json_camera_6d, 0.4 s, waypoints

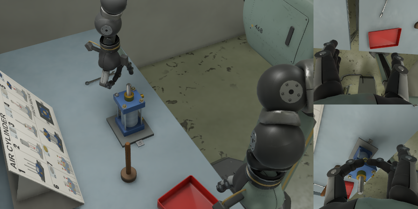R -143 -71 1211, -2 68 73, 45 -65 62, 4, tips 0 -12 129, 23 80 145, 0 9 131, -23 78 145. L 170 217 711, -3 69 72, -47 -65 60, 126, tips 0 76 145, 23 -74 147, 0 -74 147, -23 -74 147. Base. Camera 996, 4 -69 -72
{"right": {"position": [-0.143, -0.071, 1.211], "rotation": [-0.894, -0.339, 0.291, 0.447, -0.646, 0.619], "gripper": 0.004, "thumb": [0.000, -0.012, 0.129], "index": [0.023, 0.080, 0.145], "middle": [0.000, 0.009, 0.131], "ring": [-0.023, 0.078, 0.145]}, "left": {"position": [0.170, 0.217, 0.711], "rotation": [-0.880, 0.321, -0.350, -0.474, -0.647, 0.598], "gripper": 0.126, "thumb": [0.000, 0.076, 0.145], "index": [0.023, -0.074, 0.147], "middle": [0.000, -0.074, 0.147], "ring": [-0.023, -0.074, 0.147]}, "base": [0.000, 0.000, 0.000]}

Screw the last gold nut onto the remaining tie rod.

{"right": {"position": [-0.138, -0.071, 1.192], "rotation": [-0.988, -0.133, 0.083, 0.154, -0.713, 0.684], "gripper": 0.000, "thumb": [0.000, -0.006, 0.126], "index": [0.023, 0.079, 0.145], "middle": [0.000, 0.001, 0.126], "ring": [-0.023, 0.078, 0.145]}, "left": {"position": [0.170, 0.217, 0.711], "rotation": [-0.880, 0.321, -0.350, -0.474, -0.646, 0.598], "gripper": 0.126, "thumb": [0.000, 0.076, 0.145], "index": [0.023, -0.074, 0.147], "middle": [0.000, -0.074, 0.147], "ring": [-0.023, -0.074, 0.147]}, "base": [0.000, 0.000, 0.000]}
